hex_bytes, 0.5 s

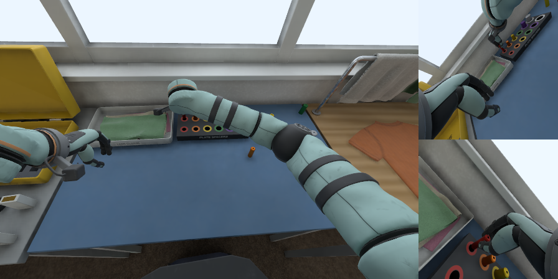R -85 414 454, -2 99 17, -13 -17 98, 7, tips 13 30 104, 18 51 105, 3 48 105. L -247 343 199, 0 100 0, -4 0 -100, 20, tips 13 -23 105, 18 -55 105, 3 -56 105. Base. Head -8 38. Camera 490, 3 79 61, 100 -4 0

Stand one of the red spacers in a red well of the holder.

7FA7E685F800800800FFF8037DB81580681280A7FE80F80D800800800800800800BF3800800800800800800800800800800800800800800
